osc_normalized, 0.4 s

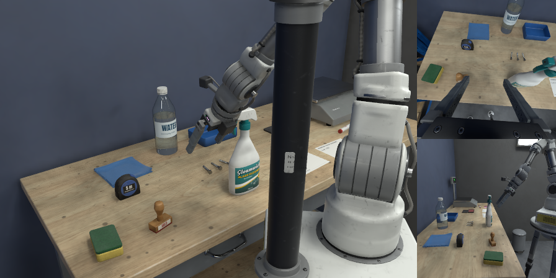R 293 330 231, 41 41 -81, 71 -71 0, 80. Camera -586 169 654, 90 15 -42, 16 -99 -3

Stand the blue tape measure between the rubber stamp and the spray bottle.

[0.046, 0.485, -0.248, -0.033, 0.041, -0.004, -0.99]
